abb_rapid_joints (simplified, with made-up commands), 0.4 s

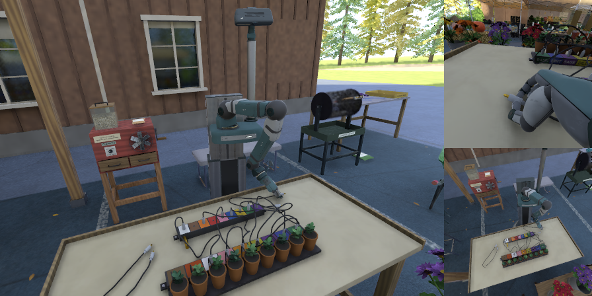R joints -35 77 132 -81 50, 345 240 11, 5 59 -80, 100 -5 2, 1, tips 18 35 105, 19 57 107, 7 45 63. Torso joints 792. Base. Camera 1317 -181 712, -93 10 -37, 13 99 -5
MoveAbsJ [-34.6,77.3,132.4,-80.7,49.7], v10, fine, tool0;
g_MoveTo 0.8;
Set_thumb [18.4,35.1,105.3];
Set_index [18.6,56.9,107.5];
Set_middle [6.5,44.8,63.1];
Set_torso [792.2];
Set_base [0.0,0.0,0.0];

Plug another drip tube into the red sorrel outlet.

MoveAbsJ [-32.3,67.8,140.8,-87.5,60.1], v300, fine, tool0;
g_MoveTo 0.0;
Set_thumb [19.1,44.8,100.5];
Set_index [20.4,45.9,101.6];
Set_middle [6.5,45.5,61.6];
Set_base [-0.1,0.0,0.0];
